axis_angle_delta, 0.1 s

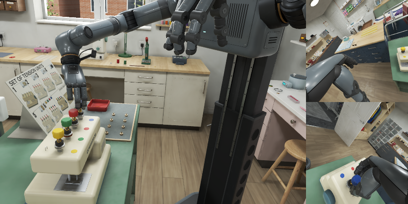R 576 -227 250, 1 -1 -100, 26 97 -1, 35, tips 17 21 123, 26 72 124, 6 73 125, -13 40 66. L 548 258 542, 0 0 -100, -100 0 0, 96, tips 17 13 122, 29 -106 123, 6 -107 125, -18 -107 121. Camera 858 515 597, -59 -70 -40, -78 62 6

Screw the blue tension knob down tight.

right position: 0.0 0.1 0.1; rotation: 0.01 0.02 1.00 28.2; gripper: 3.6; thumb: 0.1 0.0 0.0; index: 0.0 0.0 0.0; middle: 0.0 -0.1 0.0; ring: 0.0 0.0 0.0
left position: 0.0 0.0 0.0; rotation: -0.35 0.53 -0.77 0.1
